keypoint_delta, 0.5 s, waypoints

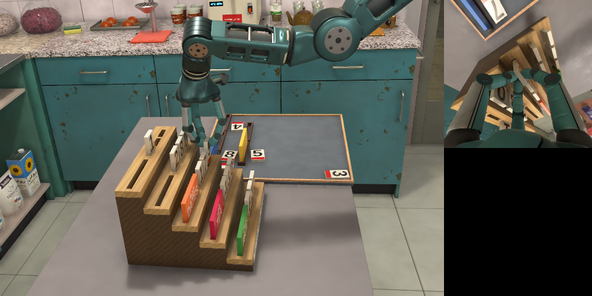R -70 489 990, 6 99 -15, 35 -16 -92, 7, tips 0 -10 150, 14 8 152, -8 5 150. Base. Camera 644, -3 46 89, 100 6 0

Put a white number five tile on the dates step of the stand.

R498506494504499507499503519t500504498i488493494m506496496 B500500500
